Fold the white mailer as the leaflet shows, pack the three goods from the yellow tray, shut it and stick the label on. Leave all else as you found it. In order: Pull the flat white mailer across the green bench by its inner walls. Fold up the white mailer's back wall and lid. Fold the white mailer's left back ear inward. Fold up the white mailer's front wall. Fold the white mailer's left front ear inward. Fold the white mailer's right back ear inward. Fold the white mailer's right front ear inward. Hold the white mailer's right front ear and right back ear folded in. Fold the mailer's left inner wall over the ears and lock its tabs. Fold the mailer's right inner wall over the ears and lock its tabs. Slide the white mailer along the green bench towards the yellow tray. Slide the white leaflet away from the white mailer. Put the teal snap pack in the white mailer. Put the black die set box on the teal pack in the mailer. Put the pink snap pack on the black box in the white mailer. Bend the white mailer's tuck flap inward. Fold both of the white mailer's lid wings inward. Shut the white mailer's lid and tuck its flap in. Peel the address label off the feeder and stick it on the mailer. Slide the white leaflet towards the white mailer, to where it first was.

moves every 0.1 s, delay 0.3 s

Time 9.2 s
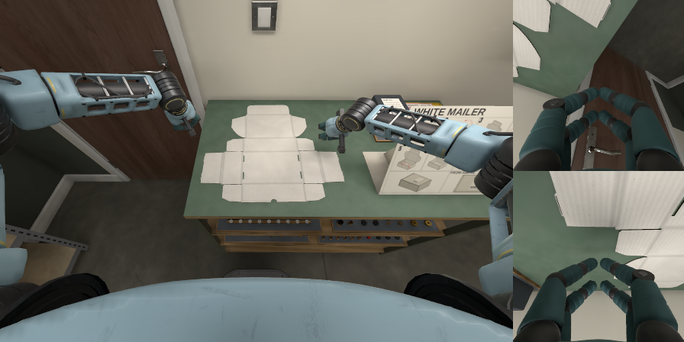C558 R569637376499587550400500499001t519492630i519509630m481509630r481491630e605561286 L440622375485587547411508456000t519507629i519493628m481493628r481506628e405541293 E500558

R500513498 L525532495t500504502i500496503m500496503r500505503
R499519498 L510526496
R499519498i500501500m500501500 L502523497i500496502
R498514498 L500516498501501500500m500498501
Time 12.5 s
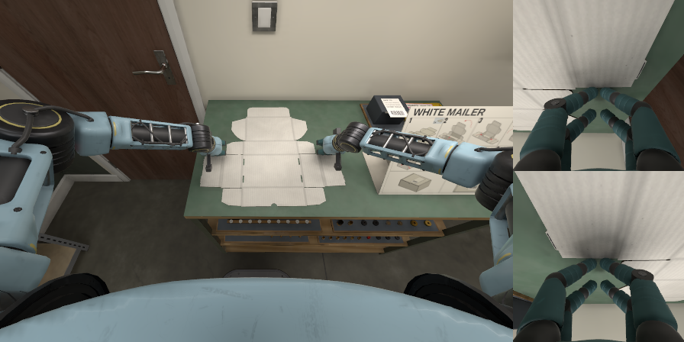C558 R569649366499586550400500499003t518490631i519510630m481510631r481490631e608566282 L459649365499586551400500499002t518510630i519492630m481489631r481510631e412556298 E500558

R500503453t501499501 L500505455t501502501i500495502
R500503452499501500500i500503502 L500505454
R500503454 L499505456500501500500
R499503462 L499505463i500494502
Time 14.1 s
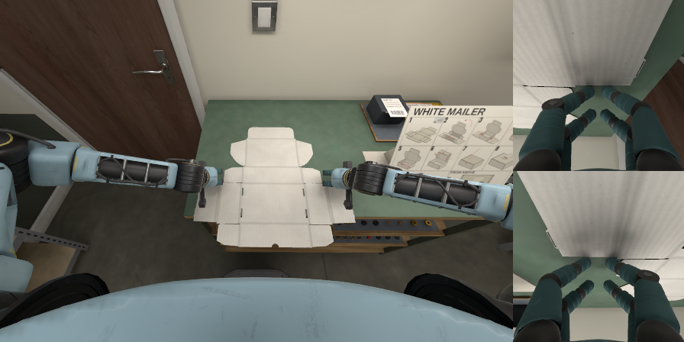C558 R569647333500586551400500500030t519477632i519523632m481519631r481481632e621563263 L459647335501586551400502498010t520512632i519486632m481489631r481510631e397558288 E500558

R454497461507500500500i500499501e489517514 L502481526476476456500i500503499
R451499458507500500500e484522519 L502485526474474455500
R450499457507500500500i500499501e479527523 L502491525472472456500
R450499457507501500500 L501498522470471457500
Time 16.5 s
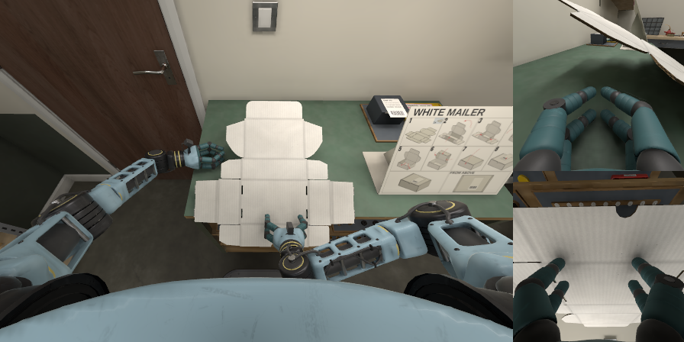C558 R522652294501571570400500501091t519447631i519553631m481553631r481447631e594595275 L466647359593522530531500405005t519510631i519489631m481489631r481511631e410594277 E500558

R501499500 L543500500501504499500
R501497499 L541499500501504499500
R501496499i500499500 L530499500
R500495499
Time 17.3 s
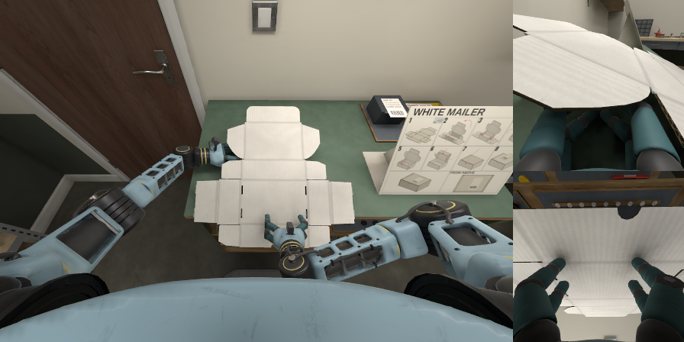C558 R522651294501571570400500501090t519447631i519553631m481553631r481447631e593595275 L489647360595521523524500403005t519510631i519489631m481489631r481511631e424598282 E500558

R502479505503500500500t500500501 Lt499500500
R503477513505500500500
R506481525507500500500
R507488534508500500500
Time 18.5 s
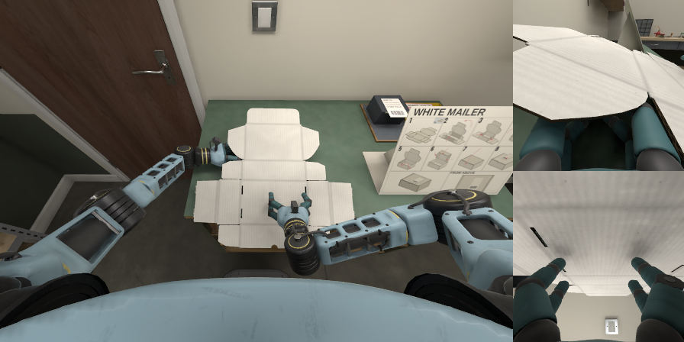C558 R525643309501561580400500501089t519447631i519553631m481553631r481447631e597589278 L489647360595521523524500403006t518511631i519489631m481489631r481511631e424598281 E500558

R500512495
Ri500501500
Lt500499501
hold
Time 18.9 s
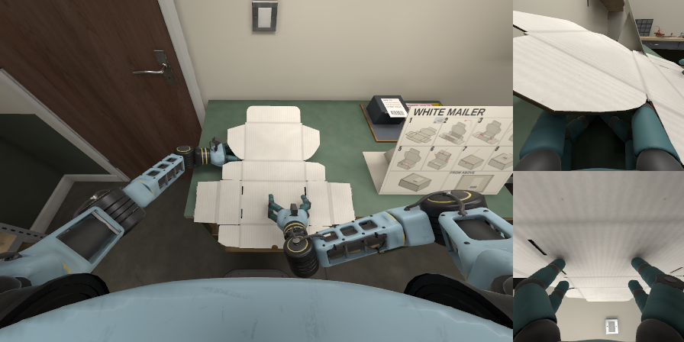C558 R525646309500559581400499501090t517447631i519553631m481553631r481447631e596590278 L489647360595521523524501403006t519511631i519489631m481489631r481511631e424598282 E500558

Rt503501500
hold
R501509499491500498500t503502500 Lt499499499
R502510502479500498500t504502500
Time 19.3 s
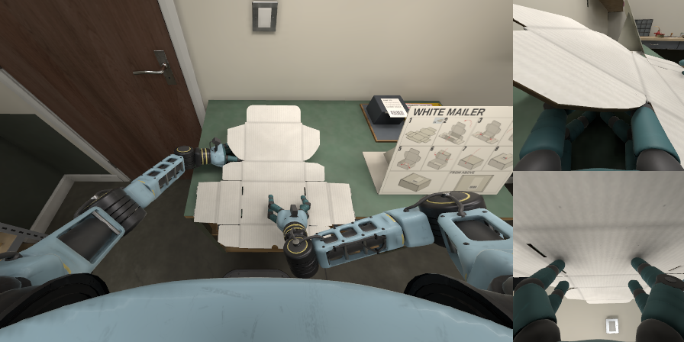C558 R525646309500559581400498501090t516446631i519552631m481553631r481447631e596590278 L489647360595520523523501403006t519511632i519489631m481489631r481511631e425598282 E500558

R502511505468499498500i500502501
R502512507461499499500t504502500i500501501e507477512
R501512508459499500500t504502500
R501511508458500500500
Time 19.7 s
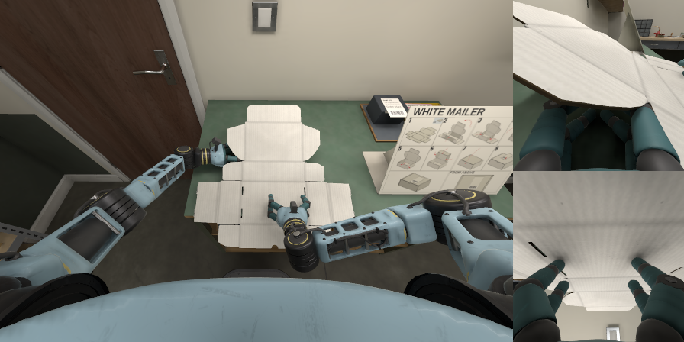C558 R525647310501568573400499502091t517447631i519553630m481553631r481447631e597589278 L489647360595520523524501403005t518511631i519489631m481489631r481511631e425598282 E500558

R500509508459501500500t504501501i500498502 L501494500499501501500
R500510508459502500500t503500501i500496502 L501485501499502503500t501500500
R499509507466502501500 L503476498499504505500t501501500
R499507505479502501500i500494502 L505473490498507506500
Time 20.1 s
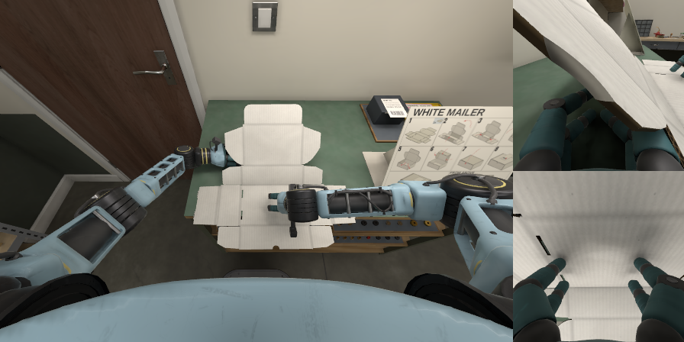C558 R526649311500591541400501500092t519448630i519556630m481553631r481447631e600581282 L490647360595520523523501403005t518510631i519489631m481489631r481511631e425598282 E500558

L508475481498508508500e470488498
Rt500501501i500494501 L510478474498508509500e468486496
Rt499501501 L512481469498507512500
Rt498502501 L514484467498507515500t500501500
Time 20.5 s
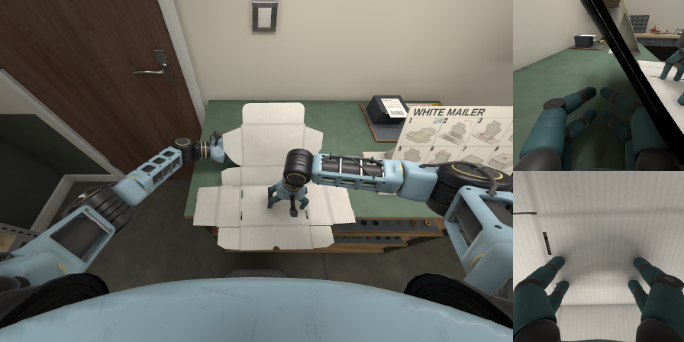C558 R526651313500600501400500500093t521446631i519555631m481553631r481447631e596579286 L491640359595526518518500402005t519510631i519489631m481489631r481511631e420596281 E500558

Rt498502501i500498501m500499500r500502501 L512488472498506513500
Rt498505501i500494501m500494501r500507501 L509493482499504509500t500502500
Rt498509501i500488501m500487501r500513501 Lt499502500
Rt499512501i500483501m500482501r500518501
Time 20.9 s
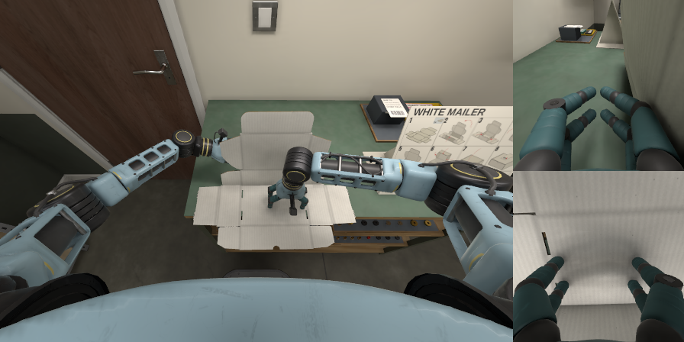C558 R526651313500600500400500501092t521445631i519554632m481552631r481447631e596579287 L494634350592539510511500401005t519510631i519489631m481489631r481511631e409591280 E500558

Rm500484501r500515501
Rt500505500i500490500m500493500r500506500
R501505498502500500500t500499500i500499500m500502500r500498500 Lt500501501
R502504495512500499500t500497500i500502500m500505500r500495500
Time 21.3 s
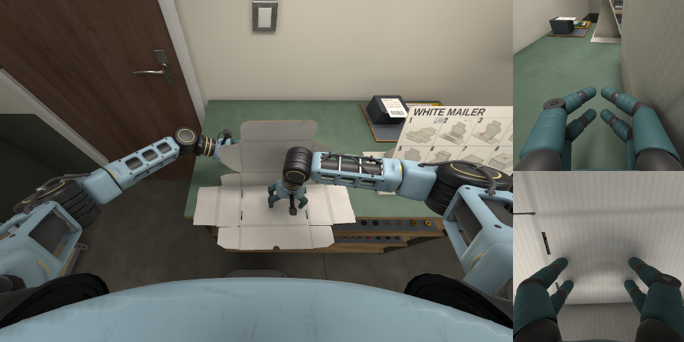C558 R525651313500600500400500501079t519452632i519547632m481545632r481456632e596579287 L496633347590544507508500400006t518511631i519489631m481489631r481511631e406588281 E500558

R502503492525500499500t500496500i500504500m500506500r500494500 L501499497500500502500
R502502489535500499500i500505500m500506500r500494500 L506498488499502509500
R501502487540500499500t499495500i500505500r500495500 L511497478499503519500t501500500
R501503486541499499500i500505500m500504499 L516497471499504526500
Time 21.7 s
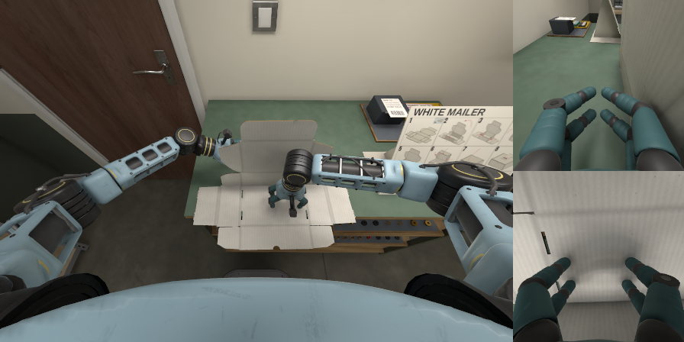C558 R525650313500600507400500501074t519454632i519545632m481544632r481456632e596579287 L496633347590544507508500400006t518511631i519489631m481489631r481511631e407588281 E500558

R500504486541499499500t500495499i500505500r500497499e496522487 L517498468499504529500
R500504487541499499500e490525489 L518500468499504530500t500499500
R500504488539499499500i500504500e486526490 L517502469499504530500
R499504490528500499500m500501500r500499500 L517505469499502531500
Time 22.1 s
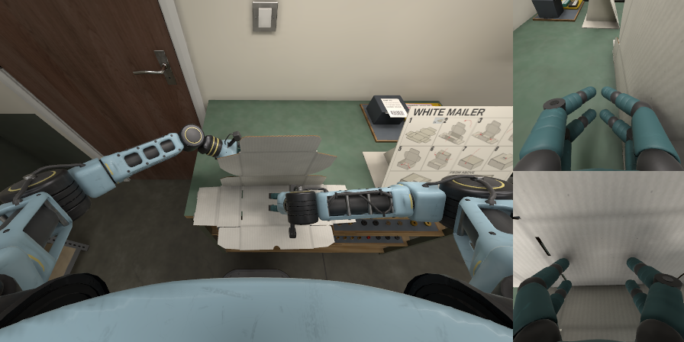C558 R526649311501588548400500502079t518452632i519547631m481549632r481451632e600582282 L499633340579561503504500400006t519511631i519489631m481489631r481510631e405582284 E500558

Ri500503500r500499500 L516507470500501530500r500502501e532475527
L515509473500499528500
R500503498m500501500 L512510478500498524500
R500503498500500499500 L508510485500498517500
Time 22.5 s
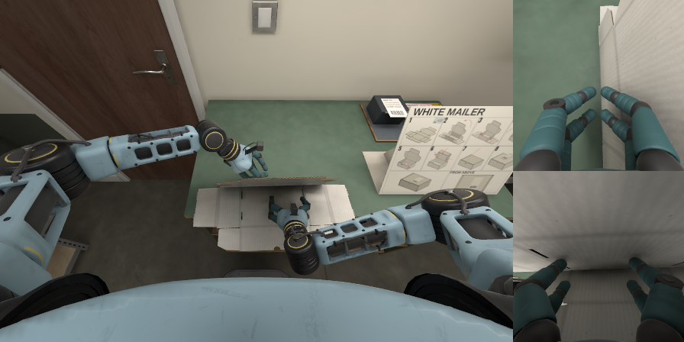C558 R526648308501562578400499501084t517449631i519549631m481551631r481449631e597589278 L504634330555584500500500400005t519510631i519489631m481489631r481509631e408572292 E500558

L504510491r500502500
L501510496
L500509498
L500507499r500505502
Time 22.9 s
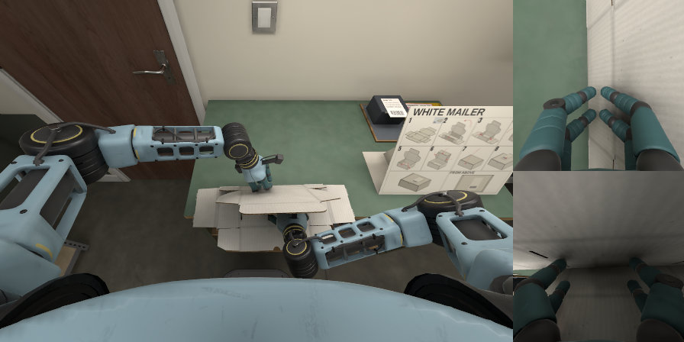C558 R525648308500560580400499501084t517449631i519549631m481552631r481449631e595590278 L507638323532595500501500400005t519510631i519489631m481489631r481509631e418567298 E500558

L500503499r500506502
L500496499
L499491500500500498500r500507503
L496489509500500493500
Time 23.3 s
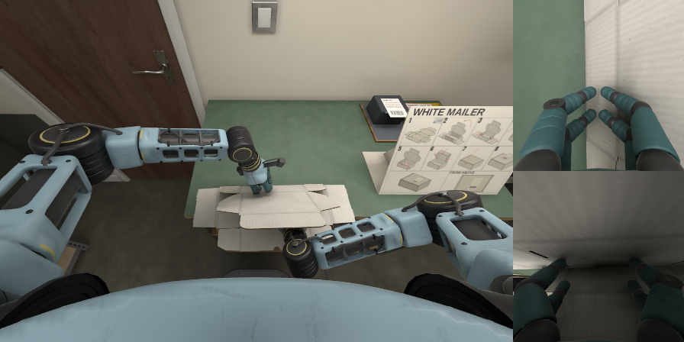C558 R525648308500560580400499501084t517449631i519549631m481552631r481449631e595590278 L507641323530595500501500400005t519510631i519489631m481489631r481508630e420568299 E500558

L491490519500500487500
L486495527500499483500r500506502
L484498531501499481500
L483502532501499480500r500502500
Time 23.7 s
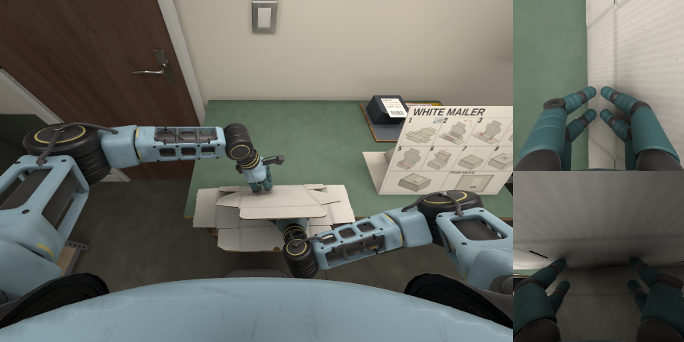C558 R525648308500560580400499501084t517449631i519549631m481552631r481449631e595590278 L507638324534594500501500400005t519510631i519489631m481489631r481511631e419567299 E500558

L482505532501498480500r500500499
L478509529501497480500r500499499
L472512525502496480500r500498499
L465515520503495481500r500498500e480521476
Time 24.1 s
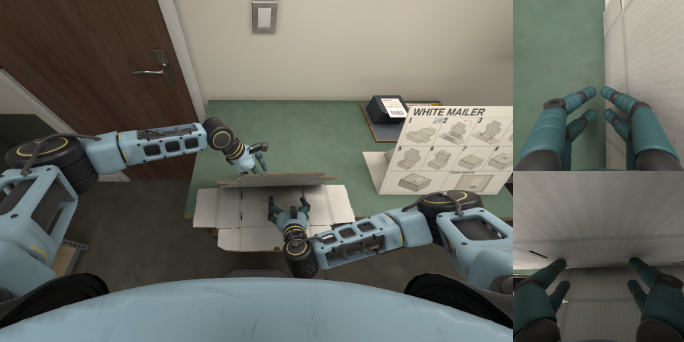C558 R525648308500560580400499501084t518449631i519549631m481552631r481449631e596590278 L503637334553585500502499400005t519510631i519489631m481489631r481515633e412571294 E500558

L460515516506497482500r500497500
L456512512515507487500
L455509509525519494500
L455505506534529499500r500499499
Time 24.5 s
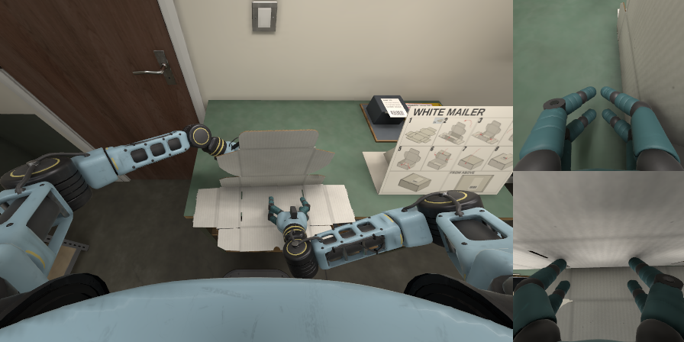C558 R525648308500560580400499501084t518449631i519549631m481552631r481449631e596590278 L494641342570572504505500400005t519510631i519489631m481489631r481513632e406578288 E500558

L459504504539534502500
L469504502542536504500
L480506500543537505500e498504495
L490508498542537506500e501504498
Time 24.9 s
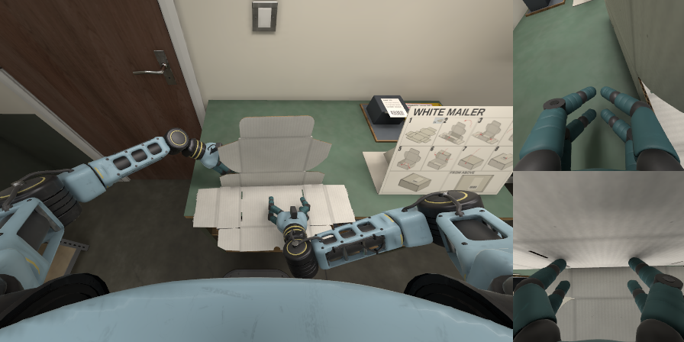C558 R525648308500560580400499501084t518448631i519549631m481552631r481449631e596590278 L480643346576564507486527405005t519510631i519489631m481489631r481511631e401582281 E500558

L494509498542537506500e502504498
L496509497542537506500e502505498
L497508497540535505500
L498505497529526504500
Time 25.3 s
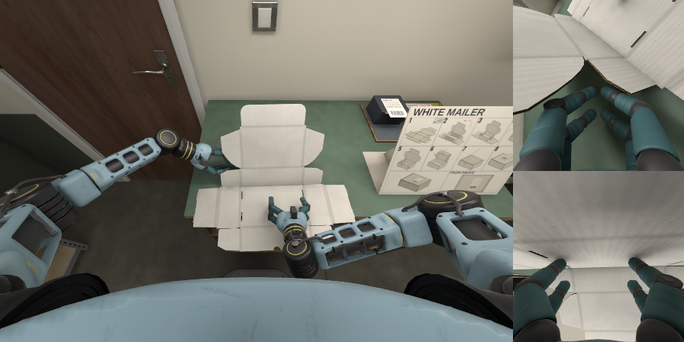C558 R525648308500560580400499501084t518448631i519549631m481552631r481449631e596590278 L473645346576565506451563440005t519510631i519489631m481489631r481511631e399584278 E500558

L499503498
hold
hold
L500500500501500500500
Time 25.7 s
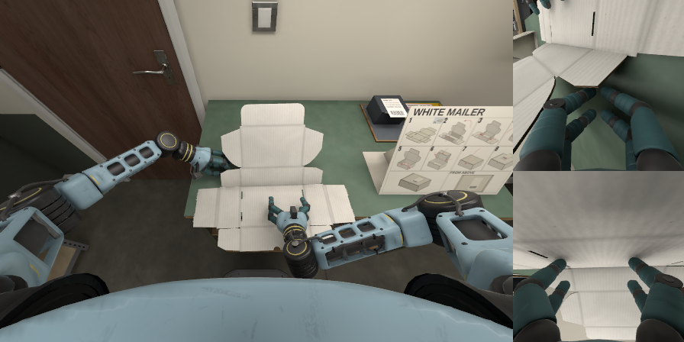C558 R525648308500560580400499501084t518448631i519549631m481552631r481449631e596590278 L472648345574566506435575487005t519510631i519489631m481489631r481511631e400585277 E500558

hold
L500499499
L500499499
hold
L498499493501501500500
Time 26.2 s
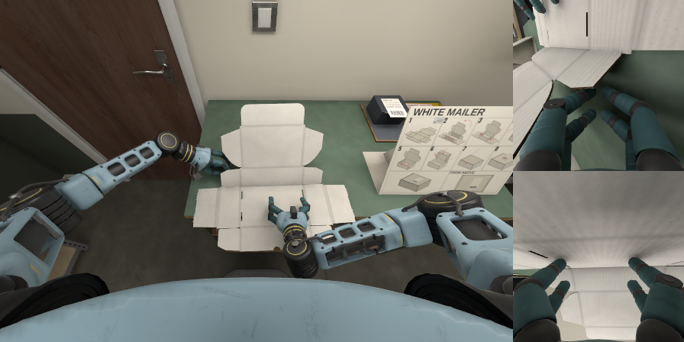C558 R525648308500560580400499501084t518448631i519549631m481552631r481449631e596590278 L472648345574567507434575494005t519510631i519489631m481489631r481511631e400586277 E500558

L493499483503502501500
L491497473505503501500
L492495467506505502500
L498492465507506504500
L505490464508508506500
